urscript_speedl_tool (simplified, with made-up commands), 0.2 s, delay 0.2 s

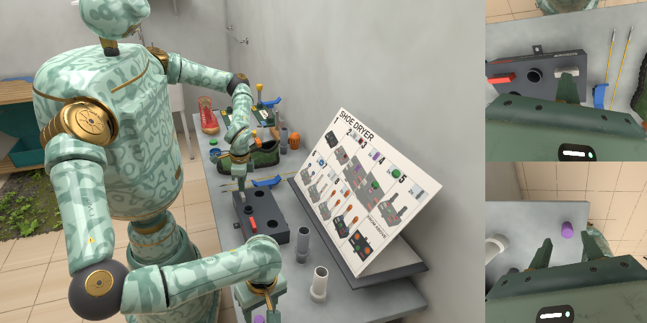R 8 700 377, -3 100 1, -89 -2 -45, 56. L -36 663 803, 0 100 0, 11 0 99, 0. Base. Camera 772, -3 57 82, 100 5 0

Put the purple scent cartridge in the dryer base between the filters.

right: speedl(in_tool([0.007, 0.014, 0.066, 0.10, 0.02, 0.06]), a=5)
right: rq_move(132)
left: speedl(in_tool([0.002, 0.000, 0.036, -0.02, 0.00, -0.02]), a=5)
left: rq_move(255)
set_base([0.000, 0.000, 0.00])
